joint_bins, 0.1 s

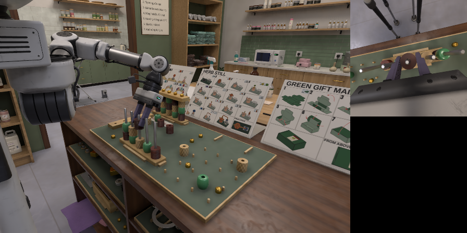R joints -70 109 91 126 51 96 127, 515 39 142, -50 0 -87, -1 100 0, 34. Torso joints 605. Base. Camera 137 -560 431, 64 68 -36, 73 -69 1

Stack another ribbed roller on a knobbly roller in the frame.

129 125 133 128 134 125 127 51 128 128 128 128
